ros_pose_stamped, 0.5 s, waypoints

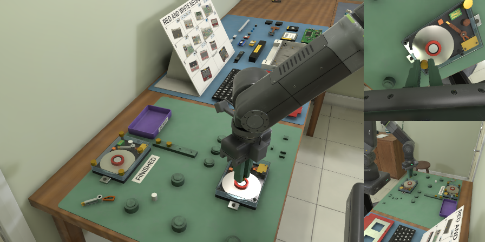R 424 45 77, 0 0 -100, -44 -90 0, 13. Base. Camera 320 574 616, 35 -73 -59, -91 -42 -2
pose: {position: {x: 0.4236, y: 0.0452, z: 0.0766}, orientation: {x: -0.974, y: 0.226, z: 0.001, w: 0.000}}
gripper: {position: 0.0131}
base: {forward: 0.0000, left: 0.0000, turn_left: 0.000}

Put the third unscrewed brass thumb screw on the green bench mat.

pose: {position: {x: 0.5220, y: 0.0006, z: 0.0768}, orientation: {x: -0.705, y: 0.709, z: 0.000, w: -0.001}}
gripper: {position: 0.0001}
base: {forward: -0.0002, left: 0.0001, turn_left: 0.000}
